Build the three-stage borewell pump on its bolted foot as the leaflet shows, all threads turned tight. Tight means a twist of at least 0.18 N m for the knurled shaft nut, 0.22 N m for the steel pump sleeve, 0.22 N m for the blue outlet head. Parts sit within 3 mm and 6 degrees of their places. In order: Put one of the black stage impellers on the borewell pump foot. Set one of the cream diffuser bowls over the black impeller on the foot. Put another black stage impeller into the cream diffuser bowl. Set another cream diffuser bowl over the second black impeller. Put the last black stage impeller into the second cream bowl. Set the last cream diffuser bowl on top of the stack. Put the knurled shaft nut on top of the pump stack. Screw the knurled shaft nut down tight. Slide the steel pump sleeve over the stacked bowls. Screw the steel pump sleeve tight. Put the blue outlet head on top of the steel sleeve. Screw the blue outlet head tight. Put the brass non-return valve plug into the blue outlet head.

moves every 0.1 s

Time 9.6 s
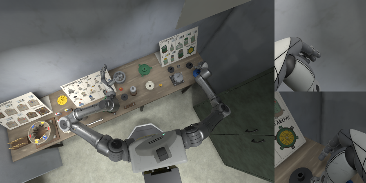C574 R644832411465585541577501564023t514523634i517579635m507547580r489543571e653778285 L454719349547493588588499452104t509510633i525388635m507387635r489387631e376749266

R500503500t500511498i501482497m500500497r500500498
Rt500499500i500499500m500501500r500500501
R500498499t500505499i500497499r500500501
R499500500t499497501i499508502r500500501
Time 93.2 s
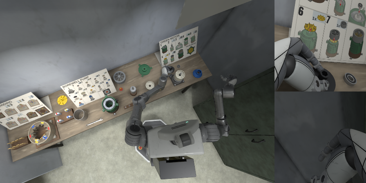C574 R679785363484564575598500521021t514525634i516577636m507547580r489543571e667811253 L583852411574558534542500409009t516467635i517431636m507453580r489456571e496806310

Lt500495499i500507498m500500499
Lt501491497i502513496m500500497r500500497
Lt500493498i501511497
L499497499t500494498i501507498m500500496r500500497
L499489499m500500497r500500497
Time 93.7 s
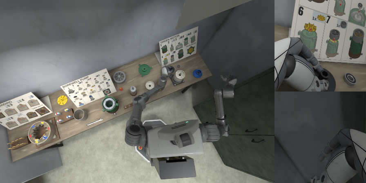C574 R679785363484564575598500521021t514525634i516577636m507547580r489543571e667811253 L583851411574558534542500409007t516467634i517434635m507453577r489456568e496806310

L499479498m500500497r500500497
L500466498t501493498m500500497r500500497e485491511
L500457497e483487514
L501446496500499500500t501492498m500500497r500499498e483483516
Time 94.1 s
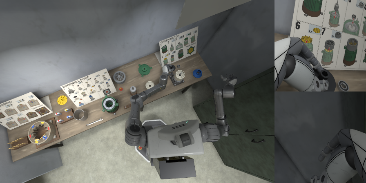C574 R679785363484564575598500521021t514525634i516577636m507547580r489543571e667811253 L583839410574557535542500409008t516467634i517434635m507452573r489456565e490803313

L501439495t500491498i501508498m500500497r500499498e485481518
L502435495500499500500t501490497i502510497m500500497r500499498e488478519
L502436495500499500500t501488497i502511497m500500497r500499498e492477519
L503439493500499500500t501487496i502513496m500499497r500499498e496477518
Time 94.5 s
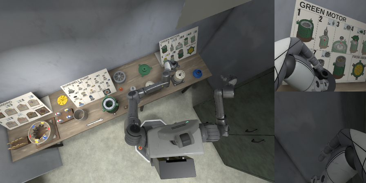C574 R679785363484564575598500521021t514525634i516577636m507547580r489543571e667811253 L584814409574557536544500410007t516466634i517434636m507452570r489455562e484795320

L505445487500499500500t501486496i502514495r500499498e499481515
L512462473t501487496r500499499e505492506
L519481458500499500500t501487496e511505497
L523500452t501487496e515515489
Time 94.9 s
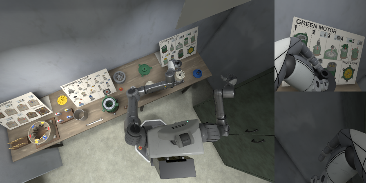C574 R679785363484564575598500521021t514525634i516577636m507547580r489543571e667811253 L588799399573557537545500411007t516466634i517434635m507451568r489454560e485792323

L522510454500499500500t501486496e516518486
L517513464t501486496i502513496e514516487
L511511475t501486496e510511490
L505506487t501486496e505506495
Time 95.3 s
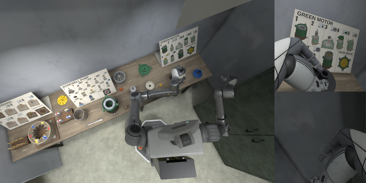C574 R679785363484564575598500521021t514525634i516577636m507547580r489543571e667811253 L596803384573558538546500411007t516466634i517434635m507451568r489454560e490798317

Lt501491497i501509497e502501499
Lt500495499i500506499
L499499499t500495499m500500501r500500501
L499500499500499500500t500494499
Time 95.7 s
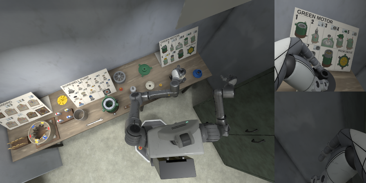C574 R679785363484564575598500521021t514525634i516577636m507547580r489543571e667811253 L596804383573558538546500411008t516467634i517433636m507451568r489454561e490799317

L499503498500494500500t500494499i501507498m500501502
L500506497500490499500
L501509496500492499500t500493498r500501501
L500511498500496500500t501494498i501506498
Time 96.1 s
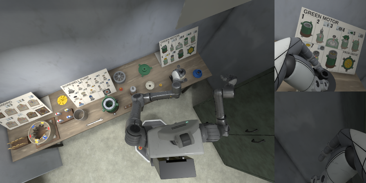C574 R679785363484564575598500521021t514525634i516577636m507547580r489543571e667811253 L596807382569557544554499416007t516467634i517434636m507453570r489454562e494801314

L498512499e501502498
L498512499t500494499e499501499
L498511499
L499510499
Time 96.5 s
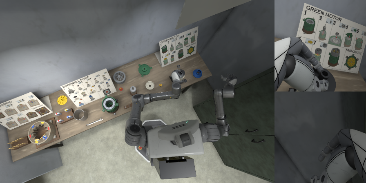C574 R679785363484564575598500521021t514525634i516577636m507547580r489543571e667811253 L596812383568557545555499417008t516467634i517434635m507452570r489455562e494802313

L500506499
hold
L499499499
hold
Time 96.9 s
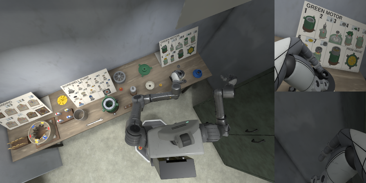C574 R679785363484564575598500521021t514525634i516577636m507547580r489543571e667811253 L596814383568557545555499417007t516467634i517434635m507452570r489455562e494803312

L499500499
L499504499
L499509499
L499511499
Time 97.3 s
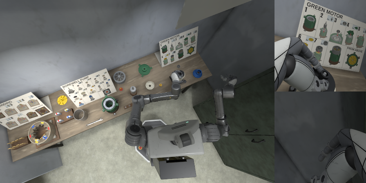C574 R679785363484564575598500521021t514525634i516577636m507547580r489543571e667811253 L596816383568558545555499417007t516467634i517434635m507452570r489455562e494804312

L499509499
L499505499
hold
Lt501492498i501507498
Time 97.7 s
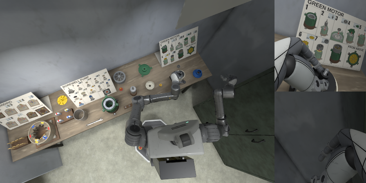C574 R679785363484564575598500521021t514525634i516577636m507547580r489543571e667811253 L596818382569557545555499417007t516466634i517434635m507452570r489455562e494805311

Lt501491497i501508497m500499499r500499499
Lt501489497i501510497
Rt499496501i500505501m500500504 Lt501490497r500499498
Rt498486502i501512502m499505524 Lt501490497m500500499
Rt496475501i503526501m498530547 Lt501490497
Rt496472499i507529499m499554549
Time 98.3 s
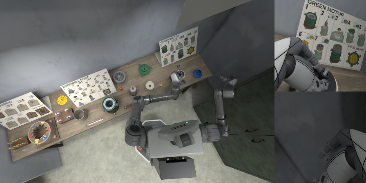C574 R679785363484564575598500521043t512512636i517590638m506552606r489543571e667811253 L596818382569557545555499417007t516466634i517434635m507452568r489453560e494805311

Rt497478497i506519498m501559530
Ri506510498m502536508
Ri503504499m502518500
hold
